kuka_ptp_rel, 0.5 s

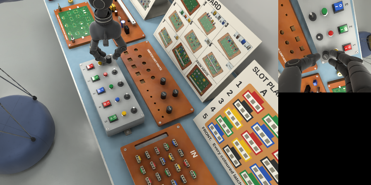R joints -32 129 25 120 -61 21 -6, 632 -440 80, 0 1 -100, -88 48 0, 25, tips 0 -24 176, 15 23 178, -15 23 178. Torso joints 566. Base. Camera 393 -1055 779, 30 48 -83, 85 -52 1

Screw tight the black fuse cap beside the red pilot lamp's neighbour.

PTP_REL {A1 0.88, A2 2.09, A3 -2.55, A4 0.07, A5 2.79, A6 0.78, A7 -38.98}
GRIP(18.6)
SET_thumb({thumb_x 0.0, thumb_y 4.0, thumb_z 0.1})
SET_index({index_x 0.0, index_y -4.9, index_z 0.1})
SET_middle({middle_x 0.0, middle_y -4.1, middle_z 0.0})
SET_torso({t1 -0.9})
